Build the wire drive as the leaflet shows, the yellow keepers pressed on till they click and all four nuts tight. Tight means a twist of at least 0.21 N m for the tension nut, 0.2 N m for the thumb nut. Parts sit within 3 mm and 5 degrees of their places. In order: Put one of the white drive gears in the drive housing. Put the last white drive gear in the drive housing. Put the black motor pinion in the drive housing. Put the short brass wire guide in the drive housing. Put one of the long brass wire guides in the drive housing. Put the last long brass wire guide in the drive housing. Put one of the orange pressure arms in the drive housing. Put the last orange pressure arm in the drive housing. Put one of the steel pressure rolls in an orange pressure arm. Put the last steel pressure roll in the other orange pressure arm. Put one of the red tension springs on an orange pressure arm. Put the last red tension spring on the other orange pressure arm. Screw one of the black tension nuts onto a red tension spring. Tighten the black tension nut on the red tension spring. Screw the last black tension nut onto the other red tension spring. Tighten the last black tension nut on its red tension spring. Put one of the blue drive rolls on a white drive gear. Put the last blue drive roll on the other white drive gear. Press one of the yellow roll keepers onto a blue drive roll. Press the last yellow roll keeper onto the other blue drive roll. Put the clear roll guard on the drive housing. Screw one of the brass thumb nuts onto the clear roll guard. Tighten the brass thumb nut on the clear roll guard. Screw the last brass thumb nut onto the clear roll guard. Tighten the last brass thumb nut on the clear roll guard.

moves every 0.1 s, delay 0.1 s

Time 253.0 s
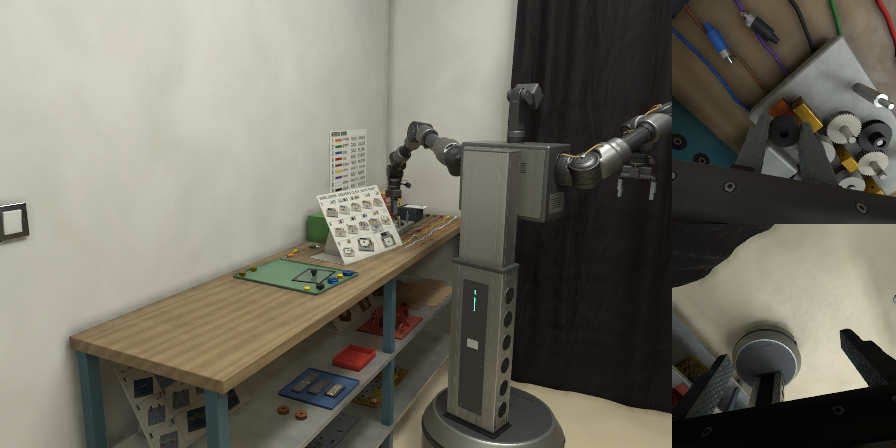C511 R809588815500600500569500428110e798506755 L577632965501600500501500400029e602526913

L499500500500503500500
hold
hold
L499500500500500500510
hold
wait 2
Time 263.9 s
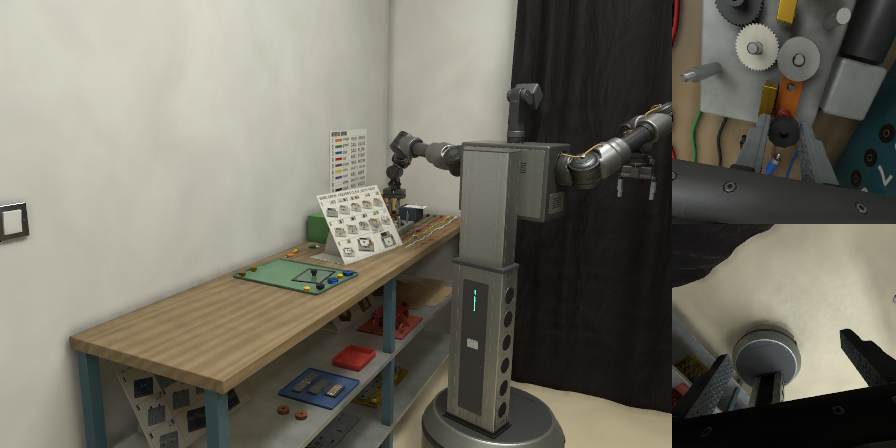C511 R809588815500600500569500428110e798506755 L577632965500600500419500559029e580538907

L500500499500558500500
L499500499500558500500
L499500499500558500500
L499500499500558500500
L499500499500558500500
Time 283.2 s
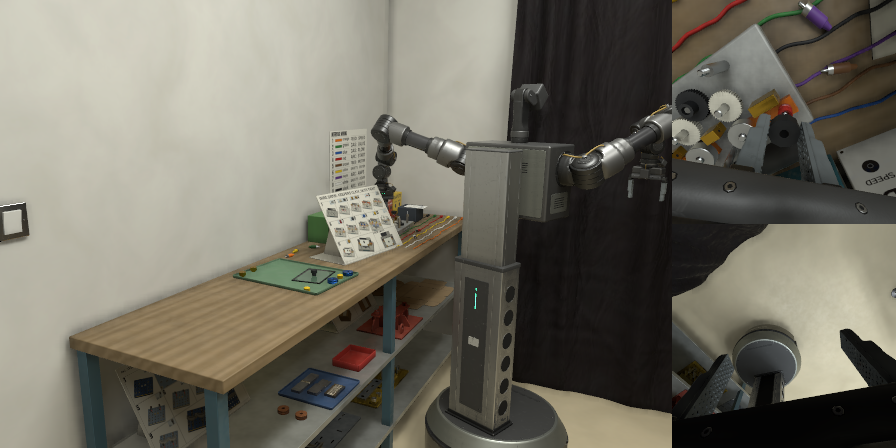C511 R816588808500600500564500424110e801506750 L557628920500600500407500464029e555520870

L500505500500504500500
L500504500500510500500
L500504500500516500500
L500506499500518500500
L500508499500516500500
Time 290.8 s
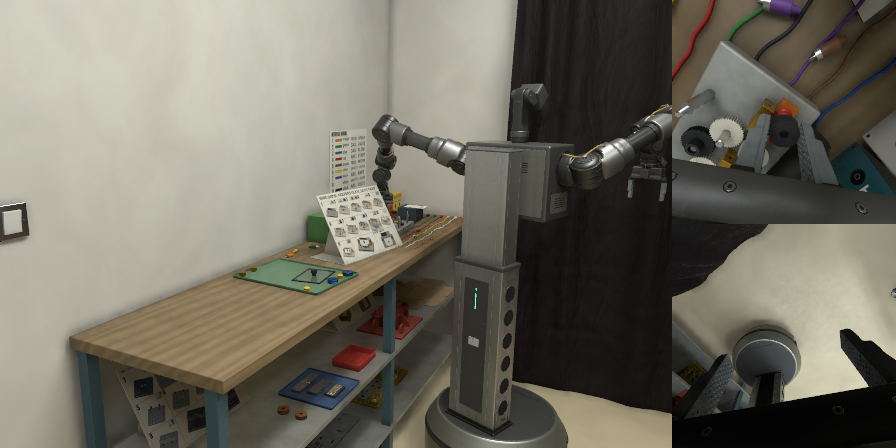C511 R816588808500600500564500424110e801506750 L557632920500600500403500523029e558518874

L500500499500564500500
L500500499500564500500
L500500499500563500500
L500500499500564500500
L500500499500564500500
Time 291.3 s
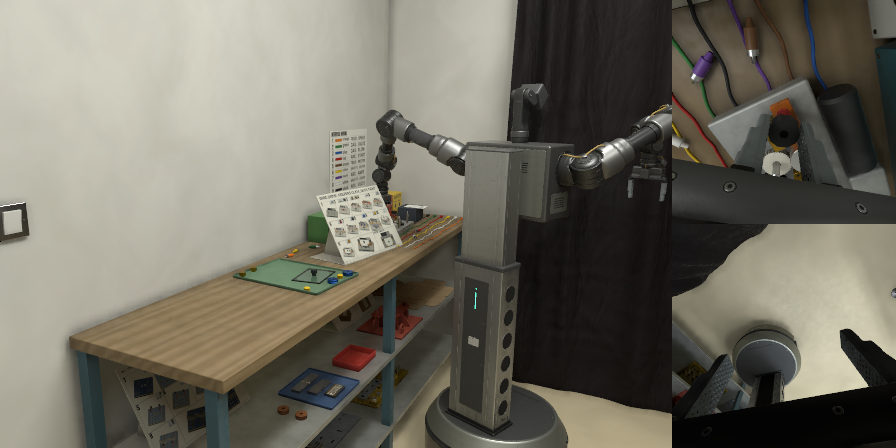C511 R816588808500600500564500423110e801506750 L557632920500600500475500597029e563513879

L500500499500564500500
L500500499500563500500e509495508
L499500499500563500500
L499500499500563500500
L499500499500564500500
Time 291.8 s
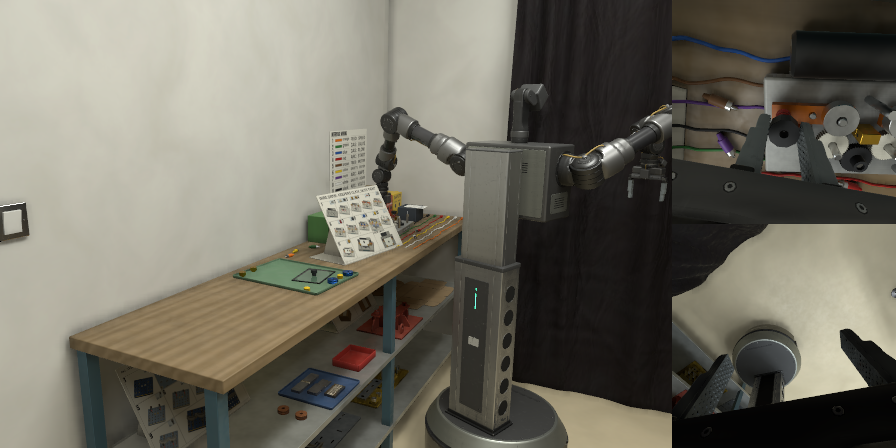C511 R816588808500600500564500423110e801507750 L557632920500600500574500567029e569510884

L499500499500564500500
L499500500500563500500
L499500500500564500500
L499500500500564499500
L499500500500564499500
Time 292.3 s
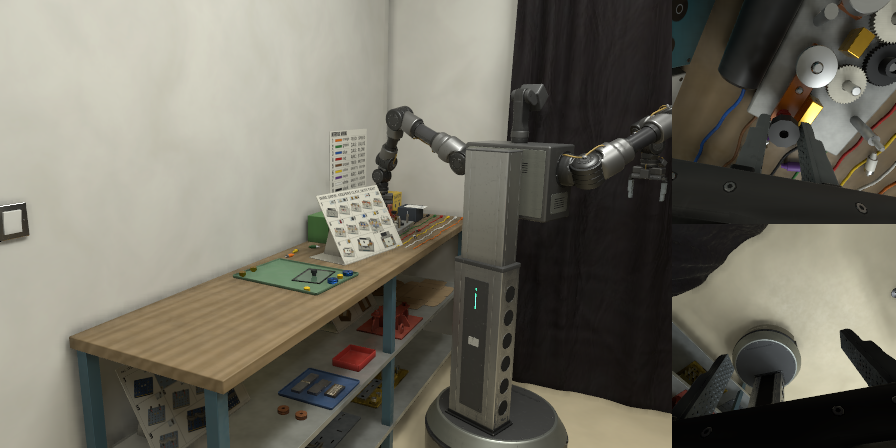C511 R816588808500600500564500424110e801506750 L557632920500600500593500464029e575508890

L499500500500564500500
L499500500500564500500
L499500500500563500500
L499500500500551500500
L499500500500528500500
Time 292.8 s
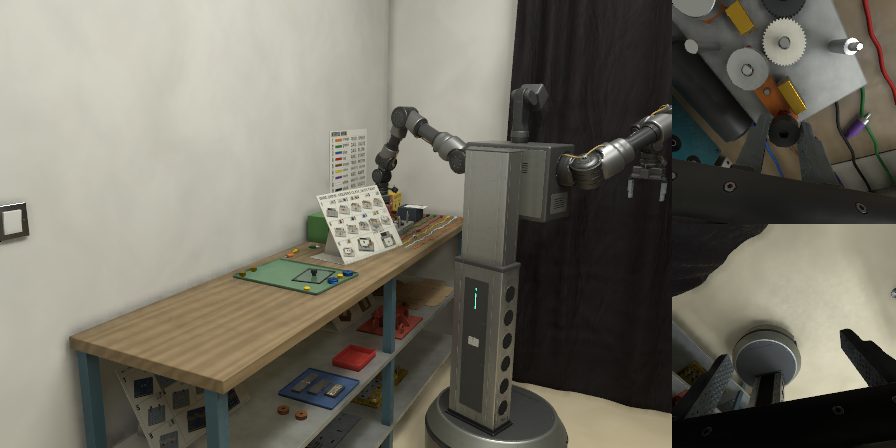C511 R816588808500600500564500424110e801506750 L557632920500600500513500401029e582507896

hold
hold
hold
L499500500500500500510
hold
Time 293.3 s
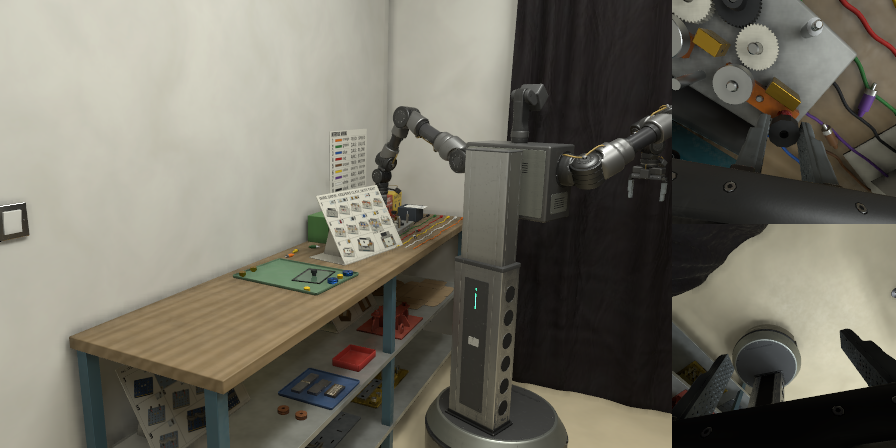C511 R816588808500600500564500424110e801507750 L557632920500600500498500400029e582507896

hold
hold
L501500500500487500500
L501500500500464500500
L500500500500445500500
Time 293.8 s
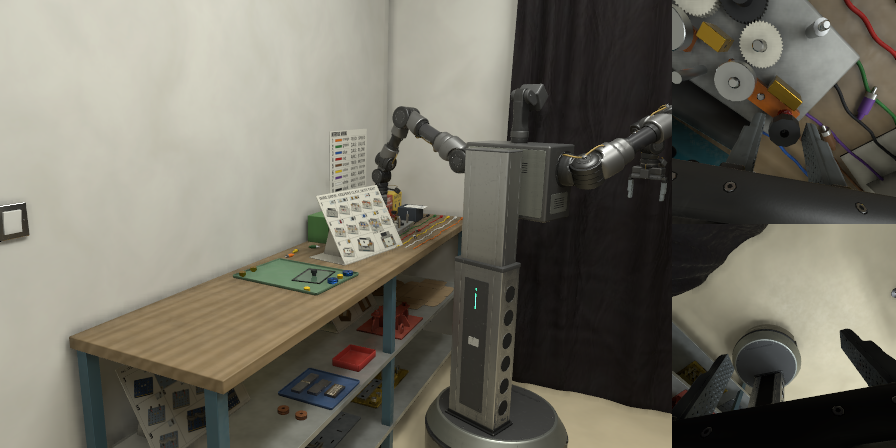C511 R816588808500600500564500424110e801507750 L557632920500600500518500402039e581507895

L499500499500437500500
L499500499500437500500
L500500500500436500500
L500499500500436500500
L501499500500436500500
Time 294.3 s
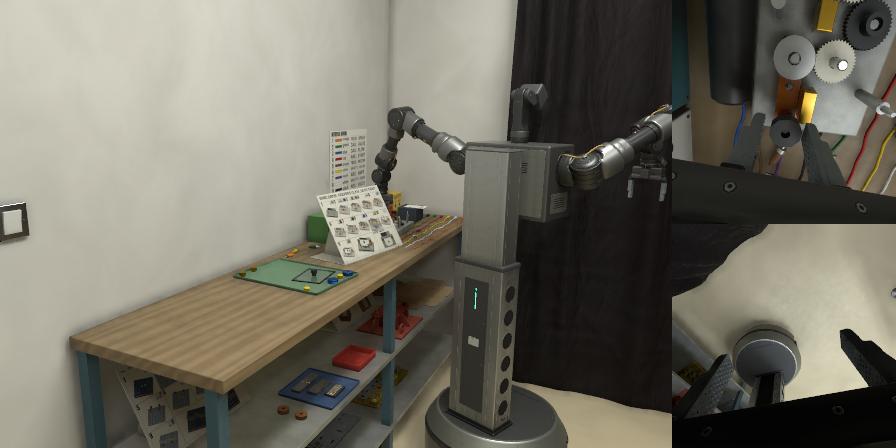C511 R816588808500600500564500424110e801507750 L556632920501600500595499470039e574508889

L500500499500436500500
L500500499499436500500
L500500499499437500500
L501500500500436500500
L501500500500436501500
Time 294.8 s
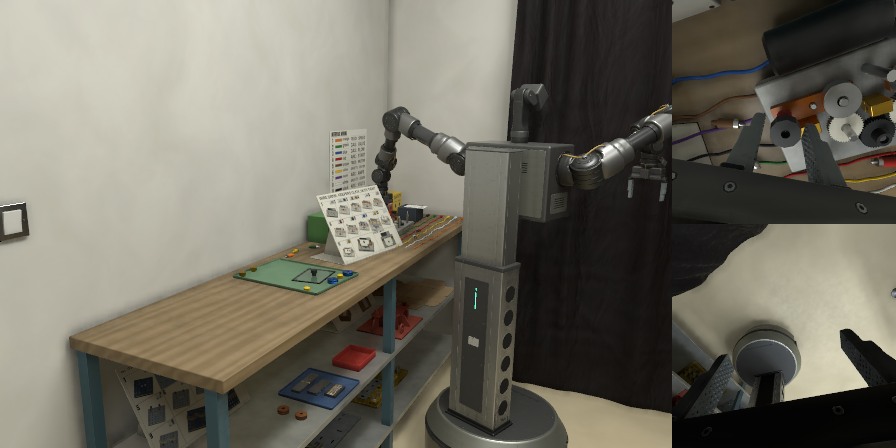C511 R816588808500600500564500424110e801507750 L556632920501600500570499571039e568510883

L501500500499437500500
L501500500499437500500
L500500500500436500500
L500500500500436500500
L500500500500437500500e487511489
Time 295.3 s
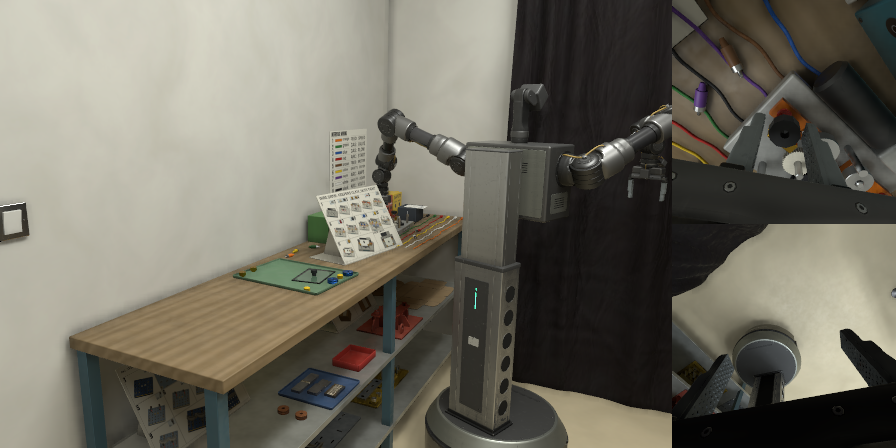C511 R816588808500600500564500424110e801507750 L557632920500600500469500595039e562513878

L500500500499437500500
L500500500499437500500
L500500500499436500500
L501500501500436500500
L500499501500436500500
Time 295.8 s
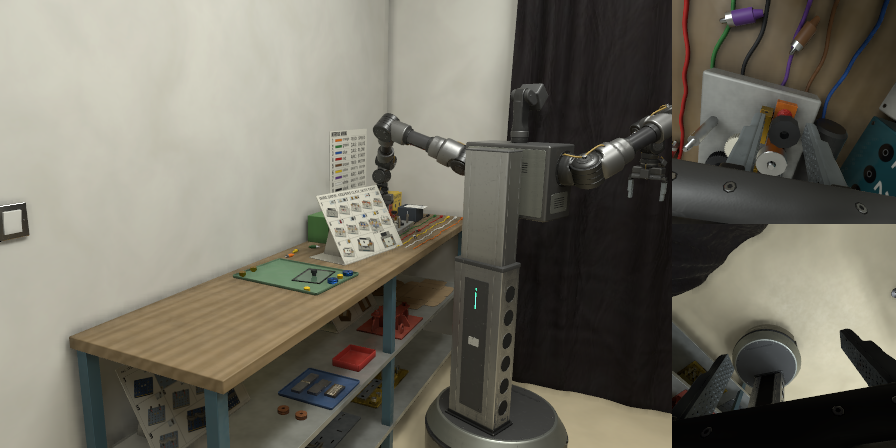C511 R816588808500600500564500424110e801506750 L557632920500600500402500517039e557519874

L500499500500436500500
L499500499500450500461
L500500500500472500500
L500500500
hold
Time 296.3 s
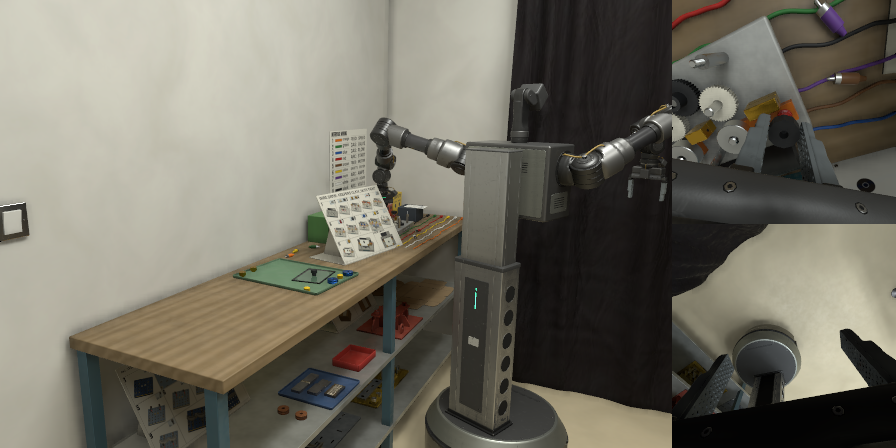C511 R816588808500600500564500424110e801506750 L557632920500600500413500451029e554523871

L500500500500513500500
L500500500500536500500
L500500500500556500500
L501500500500563500500
L501500500500564500500
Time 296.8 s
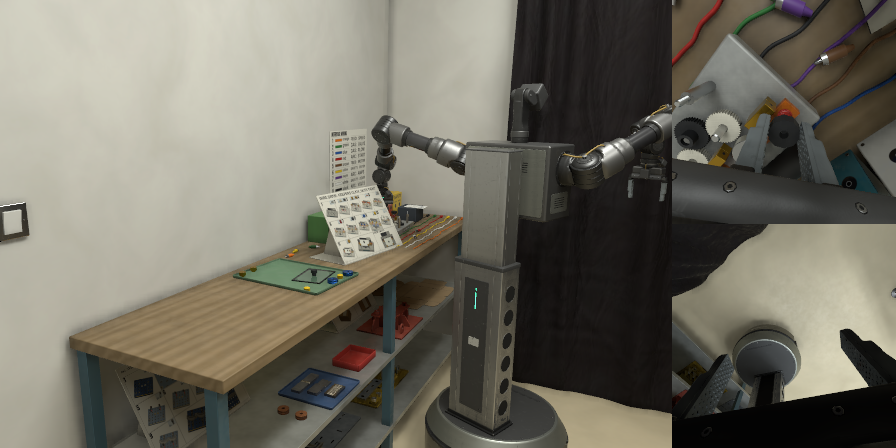C511 R816588808500600500564500424110e801506750 L557632920501600500401500512029e557519874

L500500499500564500500
L500500499500563500500
L500500499500564500500
L500500499500564500500
L500500499500564500500
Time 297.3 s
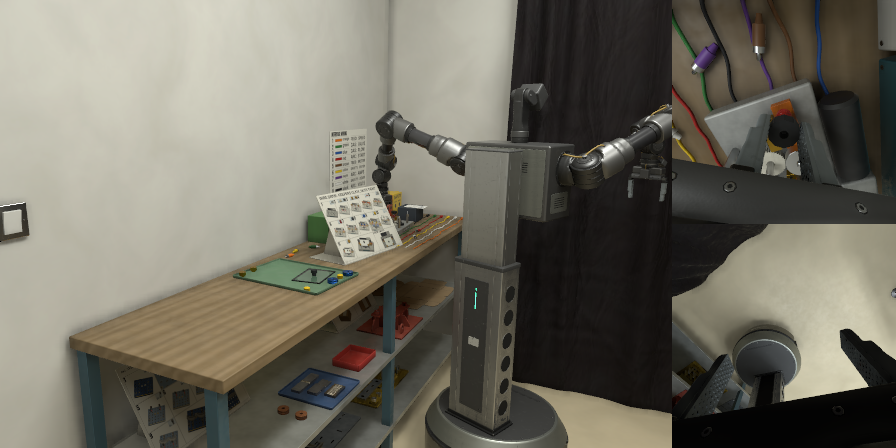C511 R816588808500600500564500423110e801506750 L557632920500600500465500594029e562514879

L500500499501564500500e509493507
L500500499501564500500
L499500499501563500500
L499500499500563500500
L499500499500563500500
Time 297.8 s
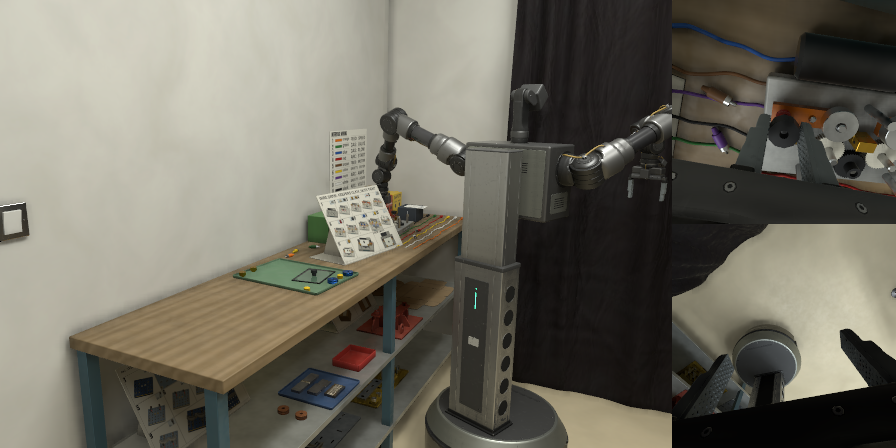C511 R816588808500600500564500423110e801507750 L557632920500600500567500575029e567510883

L499500500500564500500
L499500500500563500500
L499500500501564500500
L499500500501564500500
L499500500500564500500
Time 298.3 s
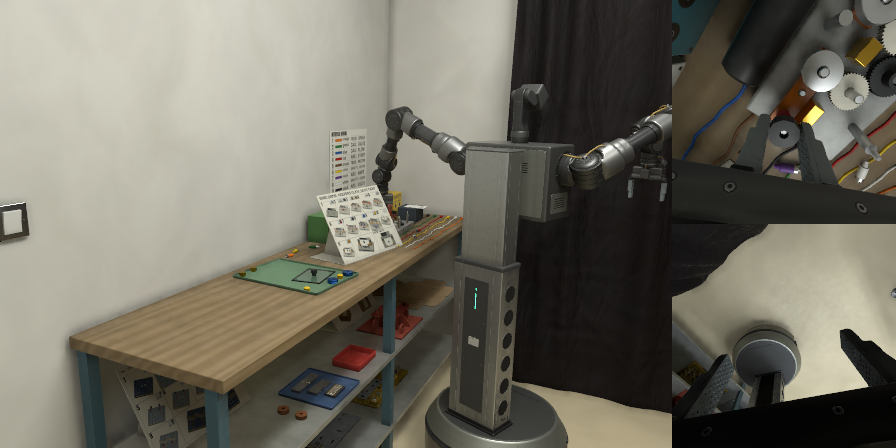C511 R816588808500600500564500424110e801507750 L557632920500600500597500475029e574508889

L499500500500564500500
L499500500500563500500
L499500501500564500500
L499500501500564500500
L499500501500550500500
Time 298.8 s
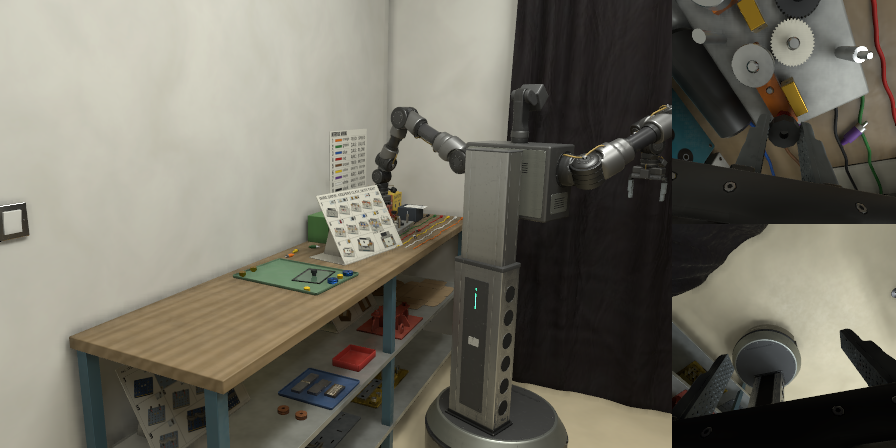C511 R816588808500600500564500424110e801507750 L557632920500600500522500402029e581508895

L499500501500527500500
hold
hold
L499500501500500500500
hold
hold
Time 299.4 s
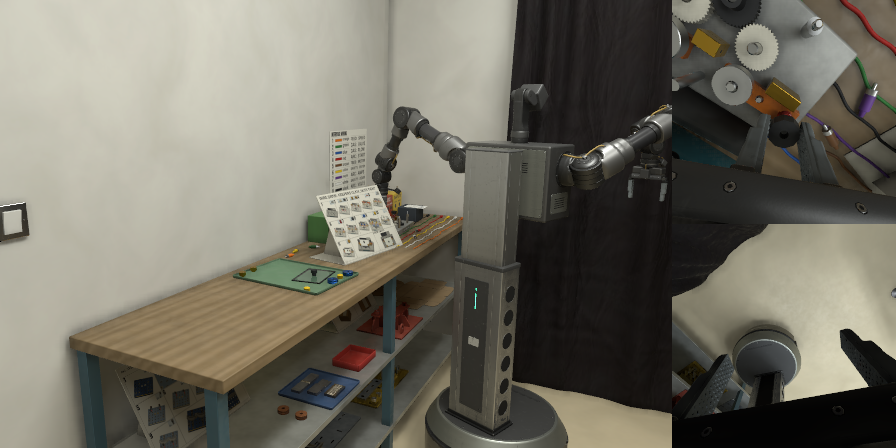C511 R816588808500600500564500424110e801507750 L557632920500600500498500400029e582508897

L499500501500499500510
hold
hold
L500500500
L500499499500496500500
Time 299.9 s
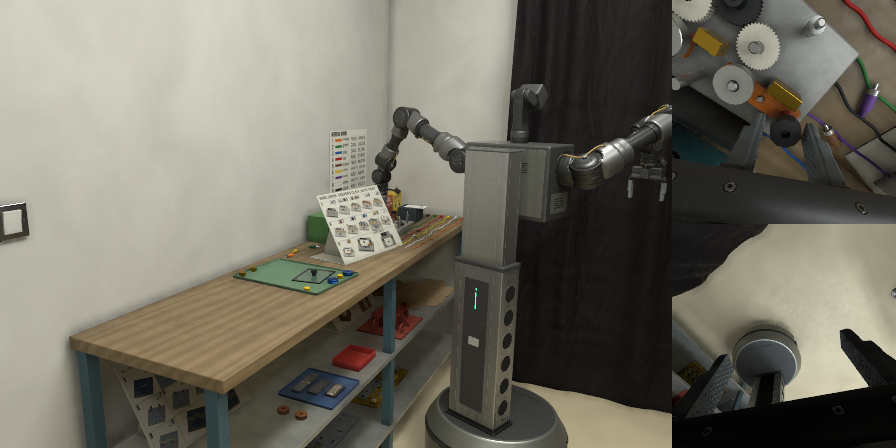C511 R816588808500600500564500424110e801507750 L556632920500600500498500400039e582508897

L500499499500476500500
L500499500500453500500
L500500500500439500500
L499500500500437500500
L500500499500437500500
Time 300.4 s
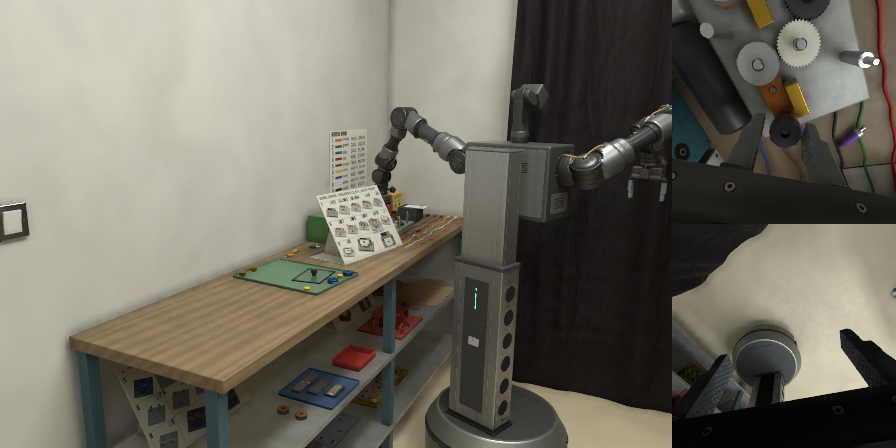C511 R816588808500600500564500424110e801507750 L556632920500600500566500425039e578508893

L500500499500436500500e484502486
L501500499500436500500
L500500500499436500500
L500499500499436500500
L500500500499436500500
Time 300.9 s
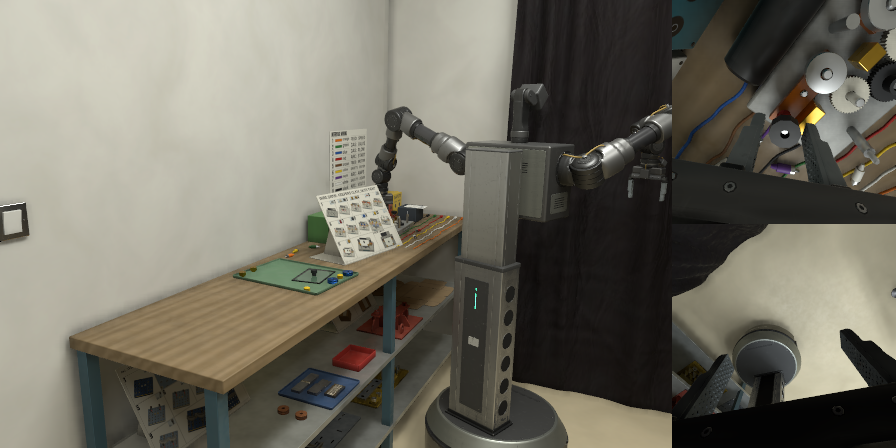C511 R816588808500600500564500423110e801506750 L556632920501600500597499524039e571509886

L500500499500436501500
L500500499500437501500
L501499499500437500500
L501500500500436500500
L501500500500436500500
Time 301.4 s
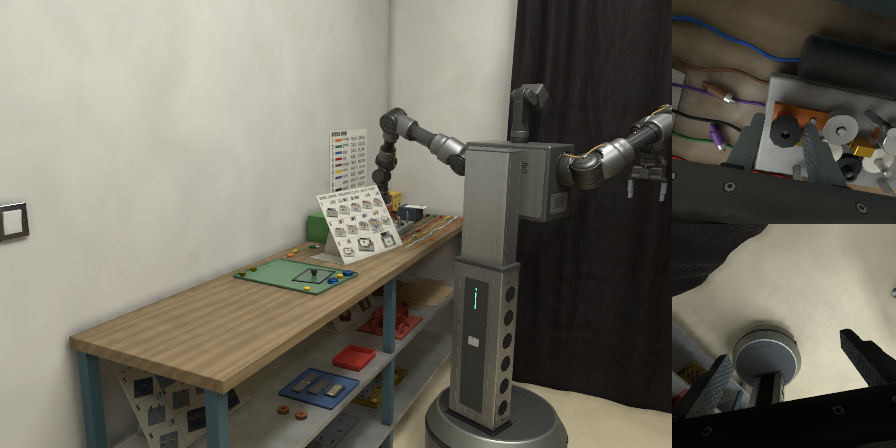C511 R816588808500600500564500424110e801506750 L556632919500600500523500597039e565512881

L500500501499436500500
L500500500499437500500
L501500500500436500500
L501500500500436500500
L500500500500436500500
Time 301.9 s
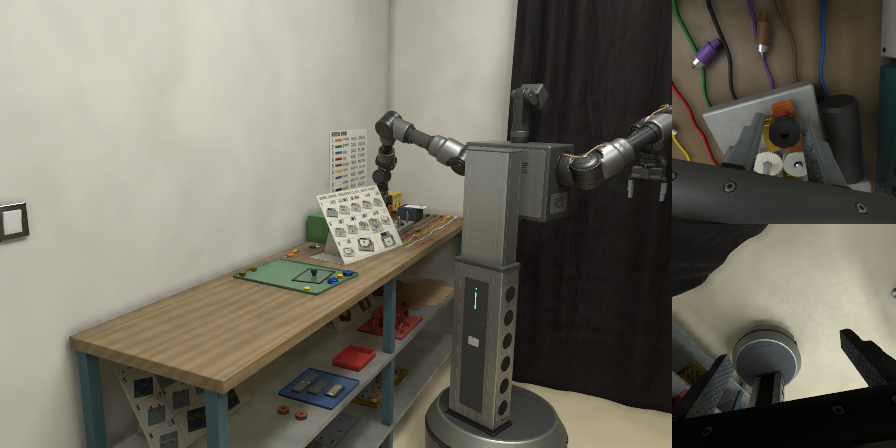C511 R816588808500600500564500424110e801506750 L557632920500600500424500565039e559516876

L500500500500437500500
L500500500500437500500
L500500501499437500500
L500500501499440500461
L500500500500460500500
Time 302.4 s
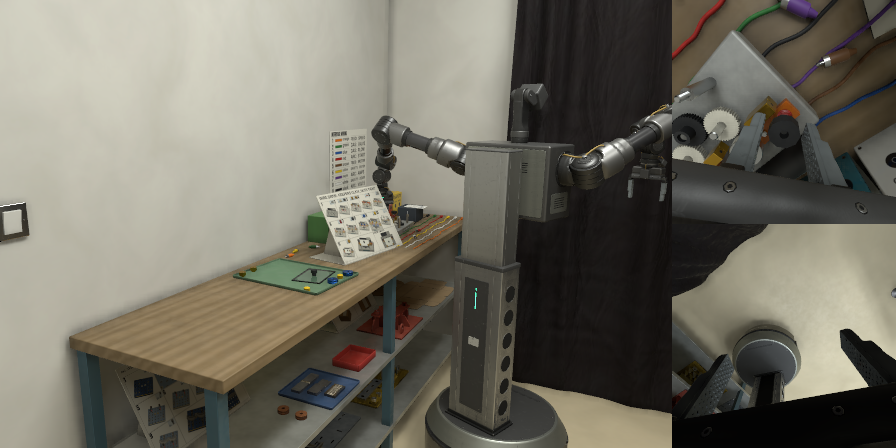C511 R816588808500600500564500424110e801506750 L557632920500600500406500465035e555522872

L500500500500483500500
hold
L501500500500504500500
L501500500500525500500e501497500
L501500499500547500500
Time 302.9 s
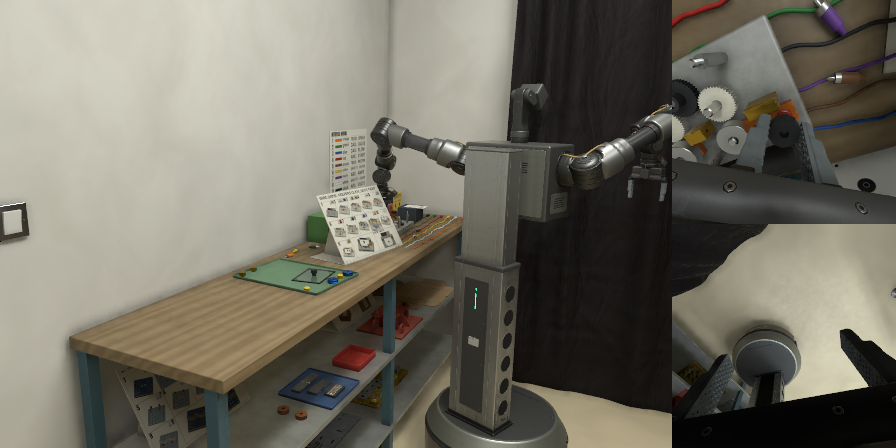C511 R816588808500600500564500424110e801506750 L556632920500600500408500461029e555522872

L501500499500561499500
L501500499500564499500
L500500499500565500500
L500500499500564500500
L500500499500564500500
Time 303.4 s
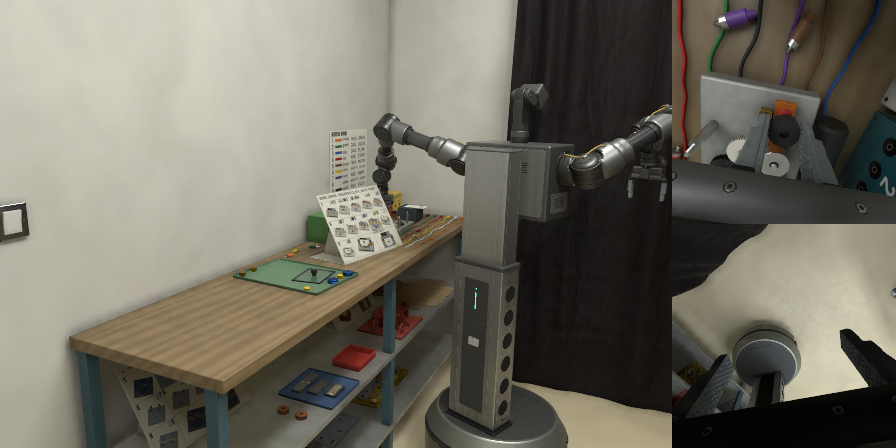C511 R816588808500600500564500423110e801506750 L557632920500600500422500563029e559517876

L500500499500564500500
L500500499500565500500
L499500499500565500500
L499500499500564500500
L499500499500565500500
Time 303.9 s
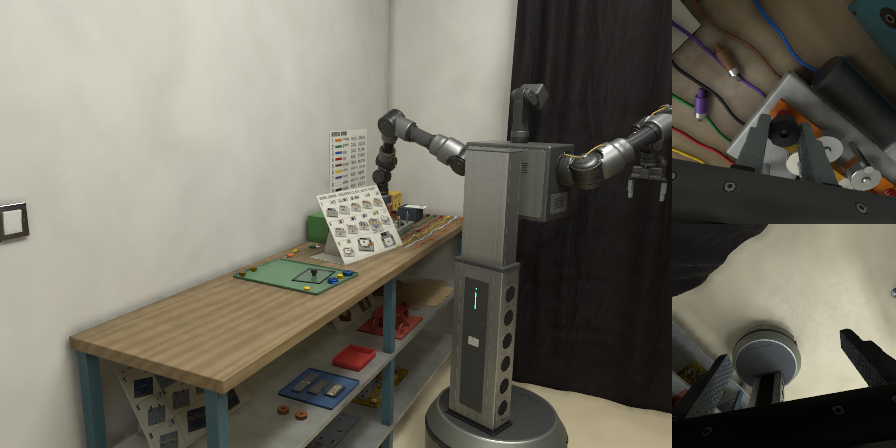C511 R816588808500600500564500423110e801506750 L557632920500600500521500598029e565512881

L499500499500564500500
L498500500500564500500
L498500500500563500500
L498500500500564500500
L498500501500564500500
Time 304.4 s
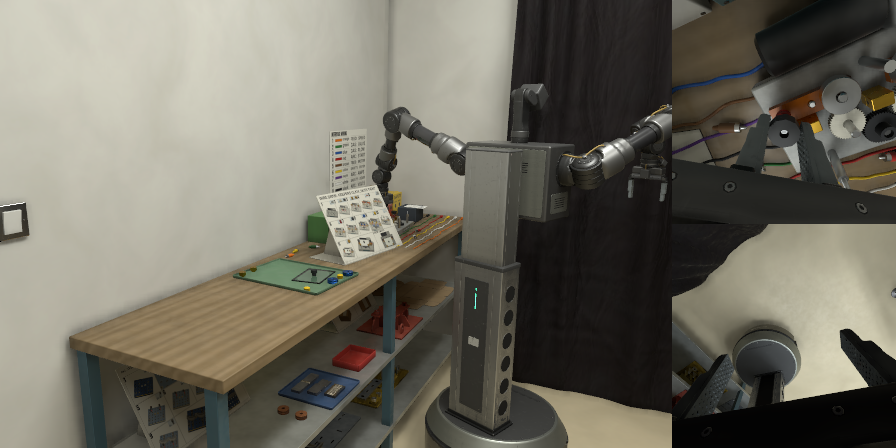C511 R817588808500600500564500424110e801506750 L557632920500600500596500526029e571509887

L499500501500565500500
L499500501501565500500
L499500501501561500500
L499500500500540500500
L499500500500518500500
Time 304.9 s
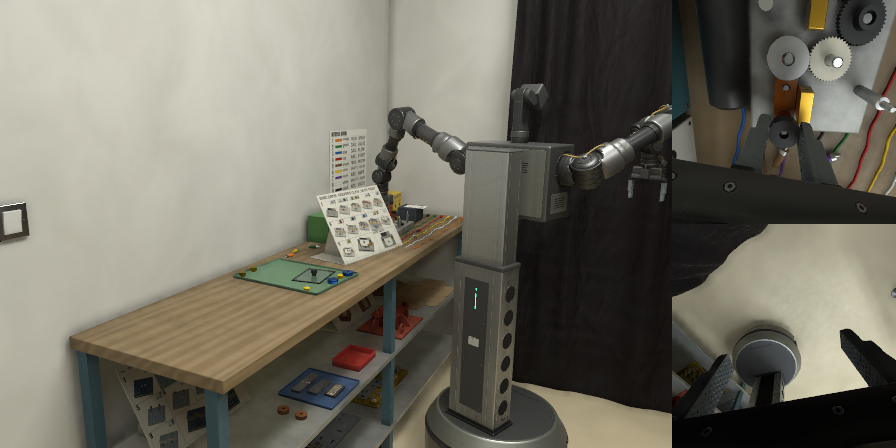C511 R817588808500600500564500424110e801506750 L556632920500600500576500435029e577508892

hold
hold
L499500501500501500511
hold
hold
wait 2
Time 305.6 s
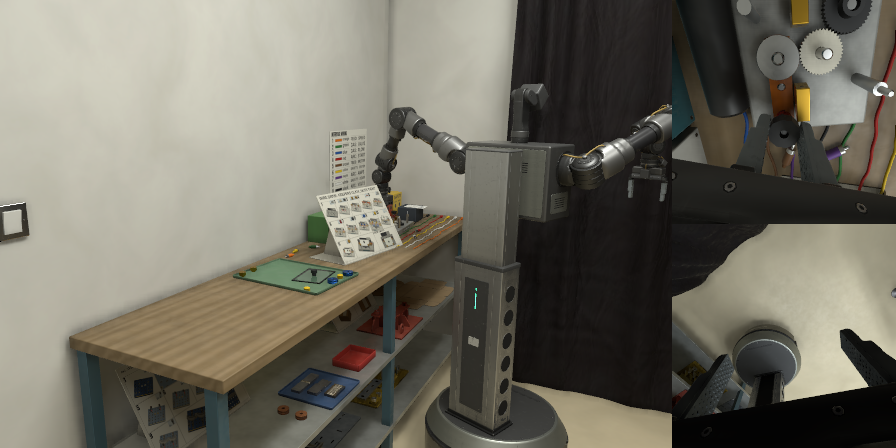C511 R816588808500600500564500424110e801506750 L556632920500600500574500432034e577508892

hold
L500498499
L500487499
L500472499
L500454500
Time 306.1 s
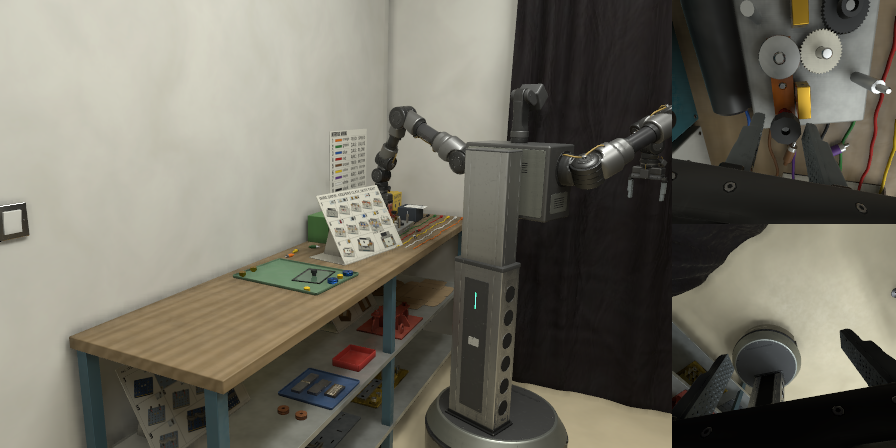C511 R816588809500600500564500424110e801506750 L556628920500600500573500432040e578504891

L501441500
L502433501500501500500
L506435505500502500514
L519452520500506500500
L534472536500510500500
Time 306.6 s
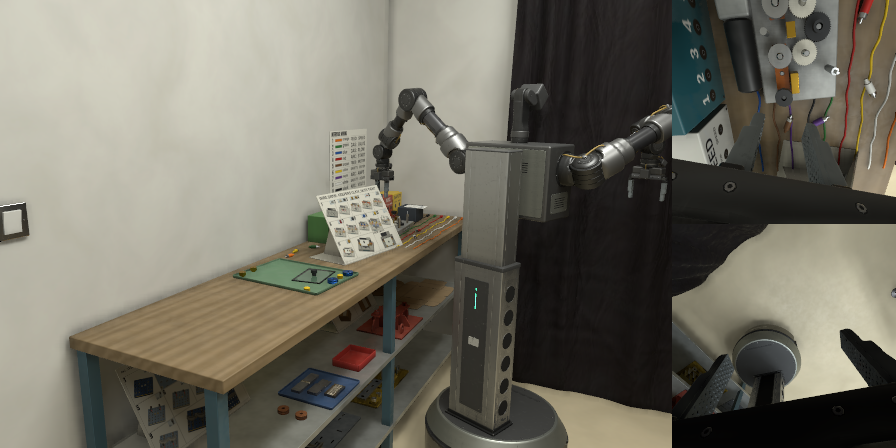C511 R816588808500600500564500424110e801506750 L559598923500600501571501430053e589485881

L547488545499514499500
L553495546499515499500
L557497539500515500500
L560496531501514500500
L564494520501514500500
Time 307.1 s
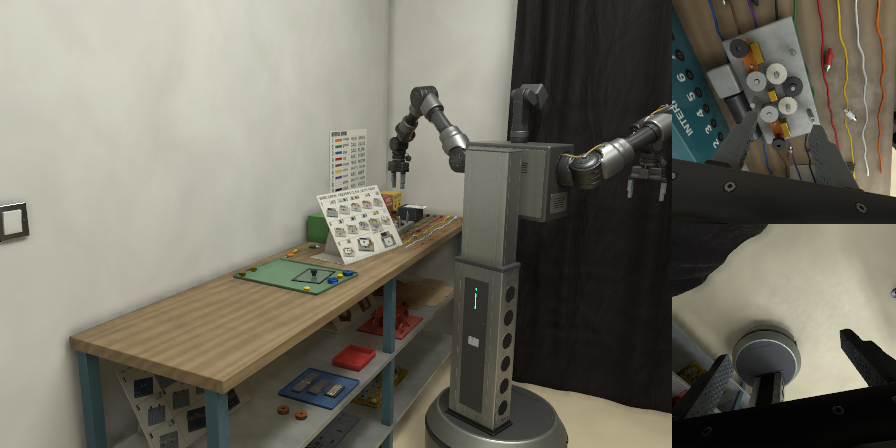C511 R816588809500600500564500424110e801506750 L585595943500600500552500415054e604484891

L567494510500515499500e521494503
L567496497500515499500e505493495
L565496484500515499500e491494489
L560495471500515500500e483495487
L555494461500514500500e478500488
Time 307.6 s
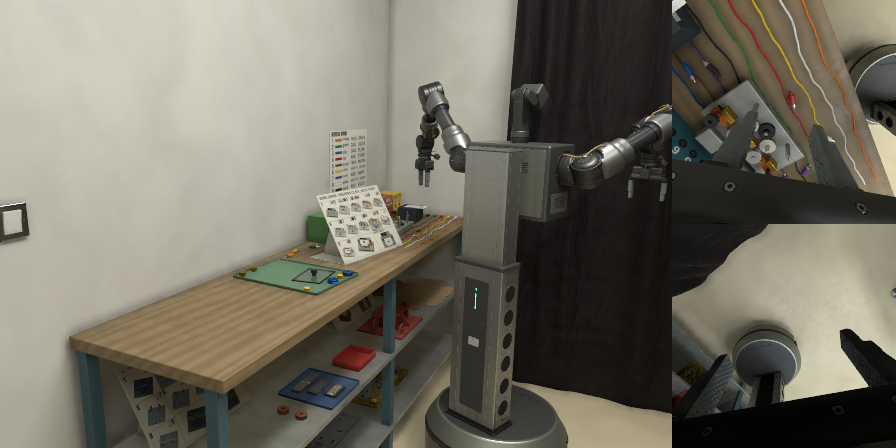C511 R816588809500600500564500424110e801506750 L617592940500600500529500404054e606481889

L550495454500514500500e473505490
L545496451500514500500e472511495
L537496454499513500500e476513500
L530497459499511499500e482512503
L519498471499508499500e492507502
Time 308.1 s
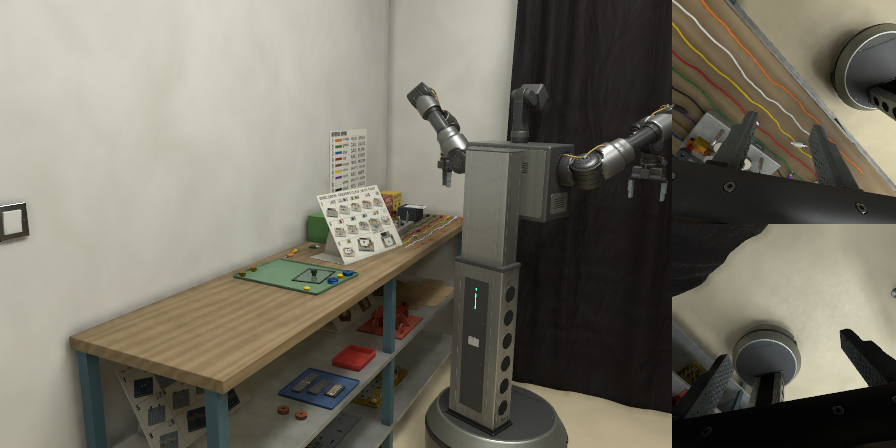C511 R816588808500600500564500423110e801506750 L638590917500600500506500400054e595485886

L512499480499505500500e498502501
L506500490e502499500
hold
hold
hold
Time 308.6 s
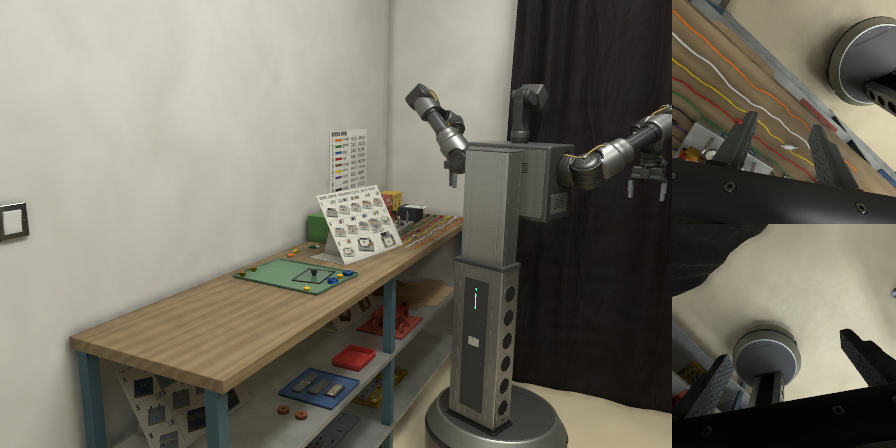C511 R817588808500600500564500424110e801507750 L641590912500600500502500400054e595486886

hold
hold
hold
B497500505
B490500514
B483500525
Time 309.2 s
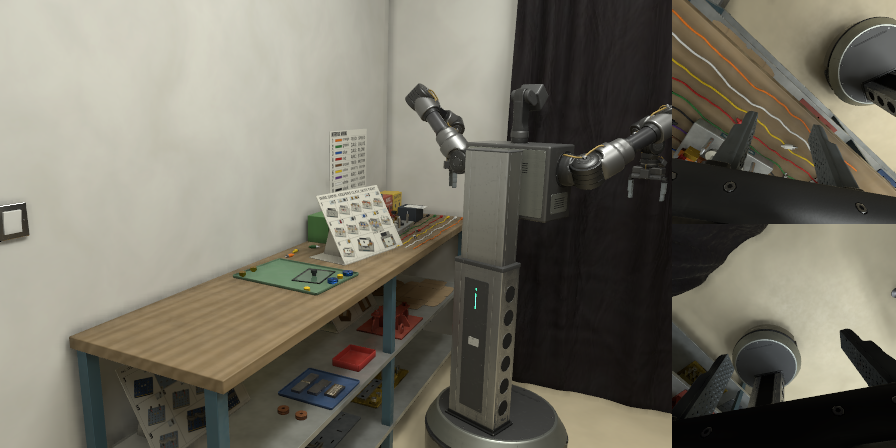C511 R816589809500600500565500424110e800507751 L640590912500600499503499400054e591486884

R496498499 L495499498 B476499535
R496497499 B469499545
R497498500 B463498553
R499499500 B457498561
L499499499 B452497569
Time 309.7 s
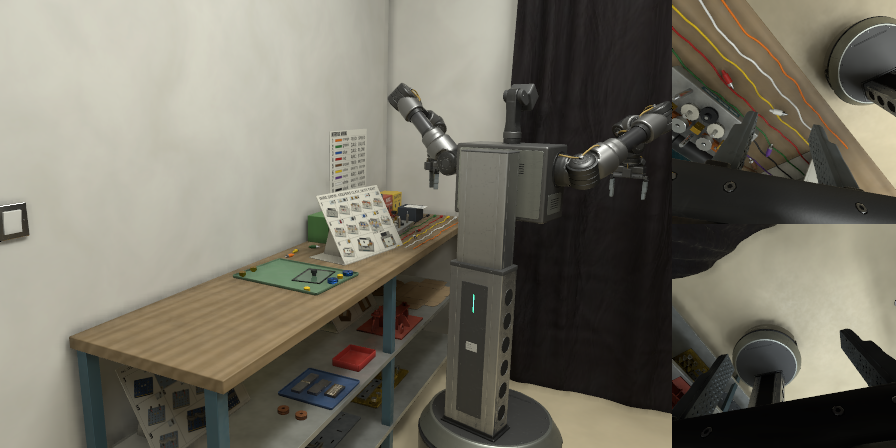C511 R797588822500600500576500435110e789507763 L607590896500600499518499402054e561486859

B448497574
R498498498 B446496578
R499499499 B443496582
B443495583
L501500499 B441495584
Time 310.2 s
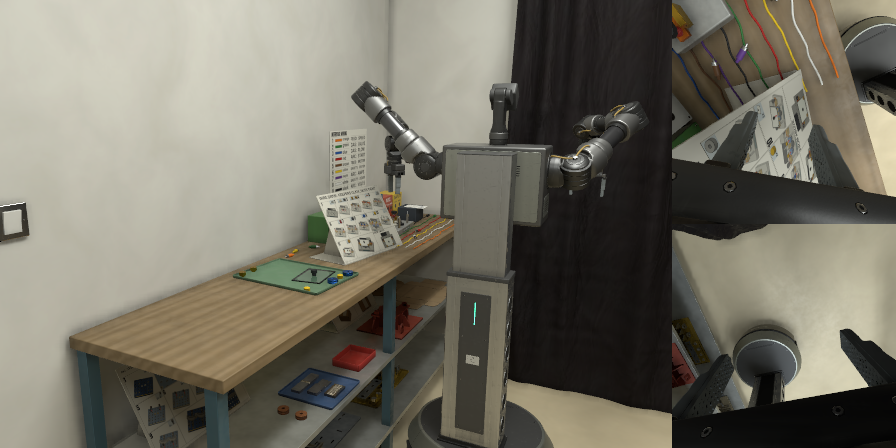C511 R758588836500600500591500458110e767507777 L556590855500600499544499410054e521486805

B442495583
B443496580
B445496578
B449496572
B453496568
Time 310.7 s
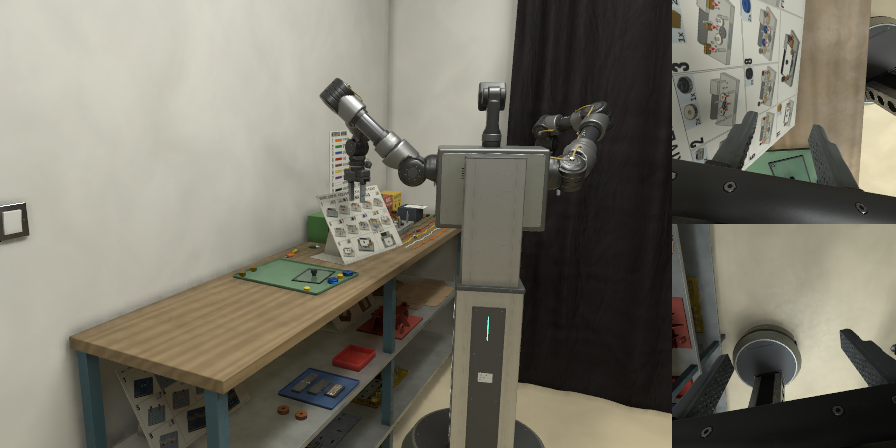C511 R715588838500600500599500486110e741507785 L516590797501600500568500427054e498486741

L502499502 B458497560
B464498549
R502501501 B470498541
L502500502 B476498534
R502501502 B483499524
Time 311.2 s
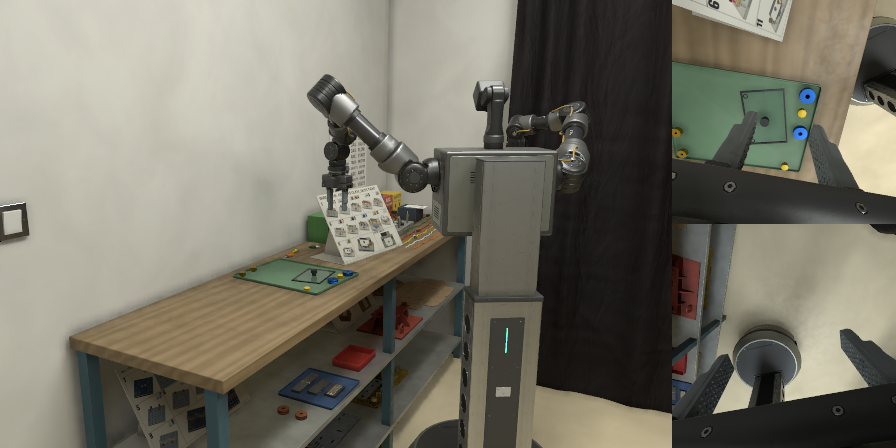C511 R687588833500600500600500506110e724507786 L500590754500600500581500442054e493486699

L501500502500500500500 B491499512
R502501502 L501500503
L502500504
hold
R500500499
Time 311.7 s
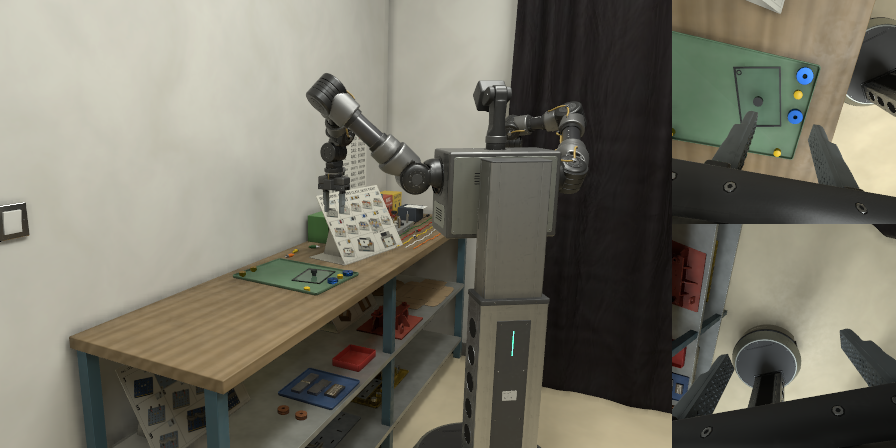C511 R684589832500600500600500509110e723507785 L499590748500600500583500444054e493486694

hold
hold
hold
hold
L503510500
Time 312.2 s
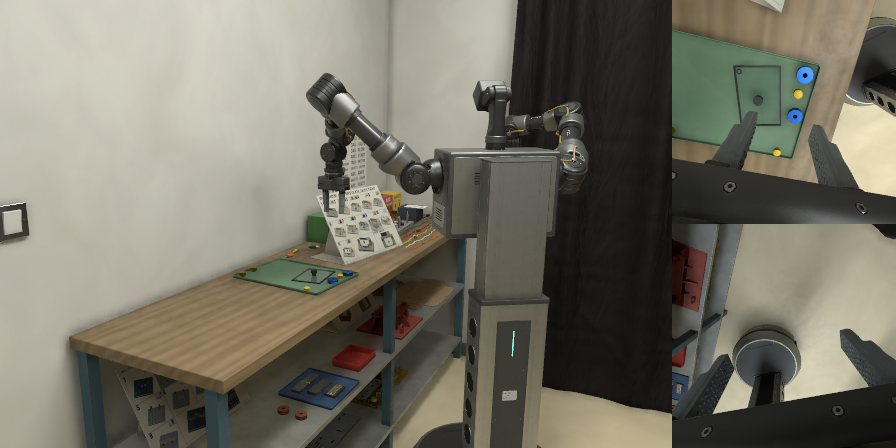C511 R683588832500600500600500509110e723507786 L498590747500600500583500444054e493486694

L506521499500501500500
L510538498500502500500
L513549498500503500500
L515557498
L516558498500502500500
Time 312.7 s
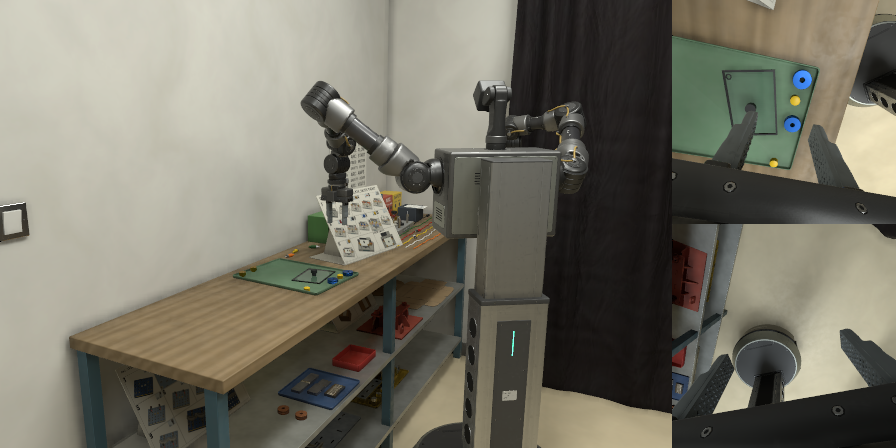C511 R683588832500600500600500509110e723507786 L503606747500600500581500442054e484497705

L516558498501503500500e481543539
L516556497501503500500
L513548497
L511540498500501500500
L507527499
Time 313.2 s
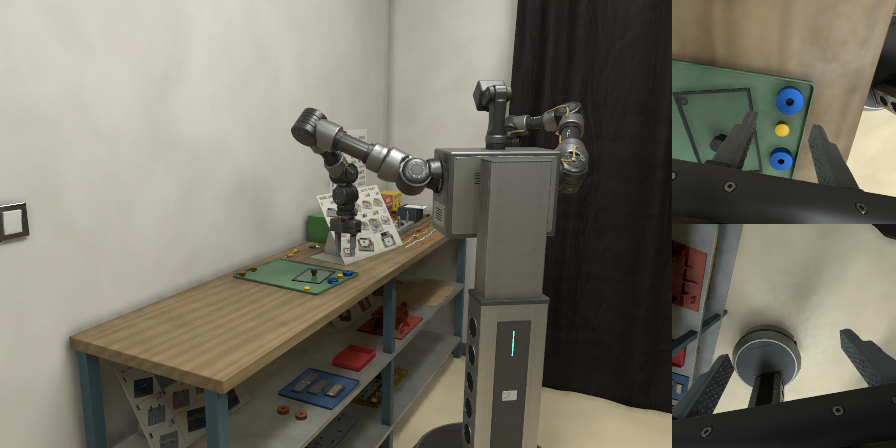C511 R683588832500600500600500509110e723507786 L510632746500600500579500439054e478517723

L506517500501501500500
L503507500
hold
hold
hold
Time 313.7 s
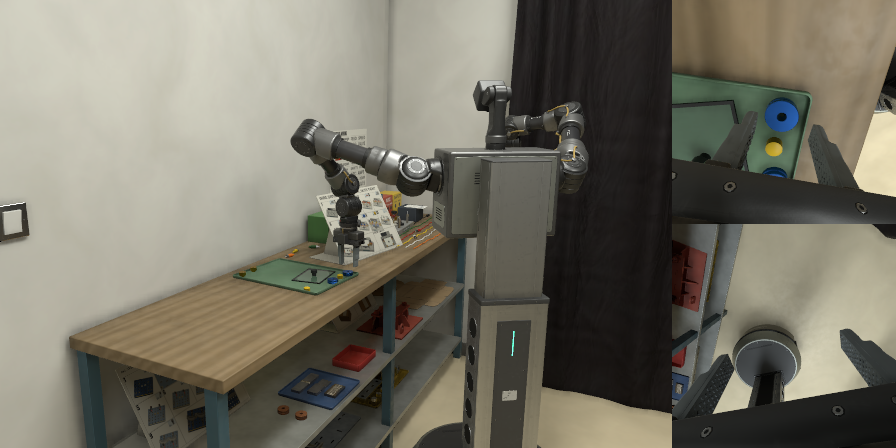C511 R683588832500600500600500509110e723507786 L512639745500600500579500438054e477521726

hold
L498509500
L497518500
L497520499
L499515499
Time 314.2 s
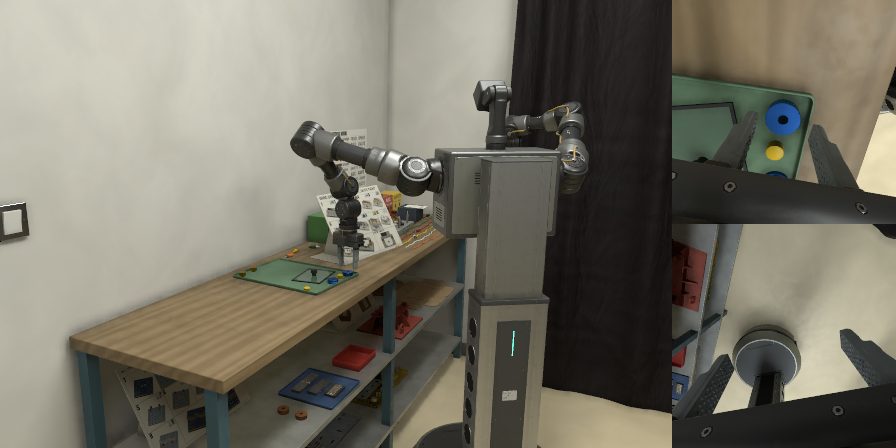C511 R684588832500600500600500509110e723507786 L511643745500600500579500438054e476526727

L500508500
L501503500
hold
hold
hold
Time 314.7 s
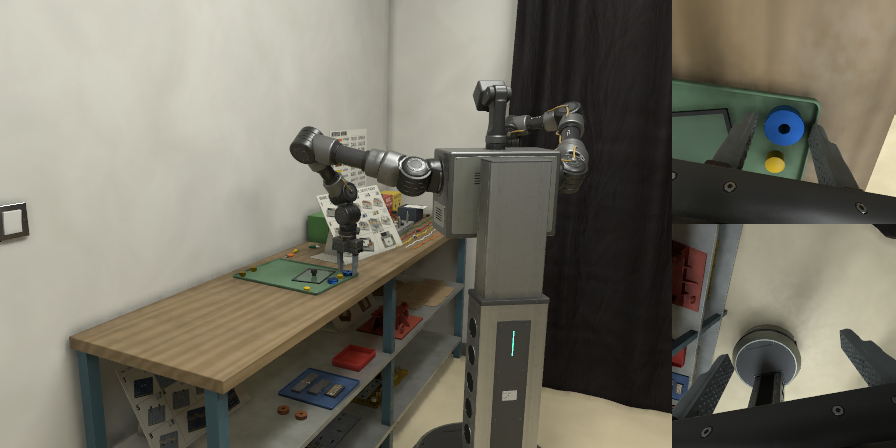C511 R684588832500600500600500509110e723507786 L511646745500600501579500438054e476527728

L500500500499500500460
L500500500499500500460
L500500500500501500460
L500500500500500500460
hold
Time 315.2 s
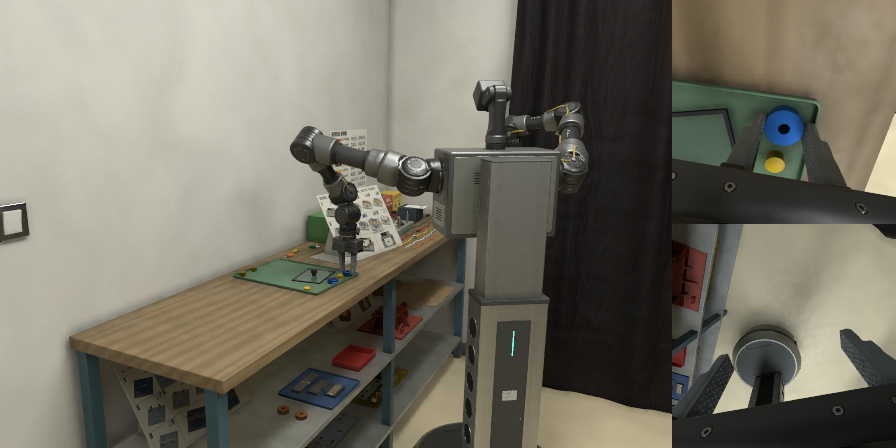C511 R684588832500600500600500509110e723507786 L511646745500600500578500438039e476527729

L500500500500500500500
L500493500
L500480500
L495464501500495500500
L486451502500485500500e504459466
